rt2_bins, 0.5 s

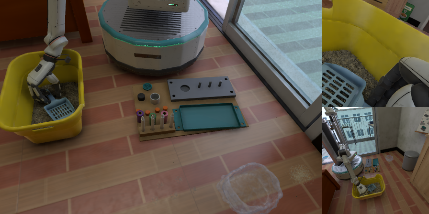R 543 -470 40, 22 9 -97, 75 -65 11, 39, tips 17 18 176, 30 77 178, 6 79 178, -14 55 154, -32 63 143. Base. Camera 1213 119 895, -62 -2 -78, -9 100 4

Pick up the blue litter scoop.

0 128 128 130 128 128 128 182 128 128 128 128 128 128 128 128 128 128 131 128 128 128 128 128 128 128
